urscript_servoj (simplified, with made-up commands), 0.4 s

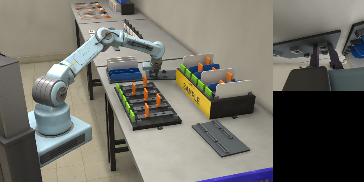R joints -17 69 -47 61 54 73 77, 786 25 25, 30 29 -91, -70 72 0, 23. Torso joints 467. Base. Camera -619 -1114 765, 67 61 -42, 67 -74 -1
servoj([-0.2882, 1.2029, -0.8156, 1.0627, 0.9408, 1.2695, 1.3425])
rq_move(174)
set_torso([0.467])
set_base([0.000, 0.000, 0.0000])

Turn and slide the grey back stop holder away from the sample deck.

servoj([-0.3770, 1.3087, -1.0035, 0.9309, 1.0310, 1.1763, 1.9149])
rq_move(255)
set_torso([0.468])
set_base([0.000, 0.000, -0.0004])
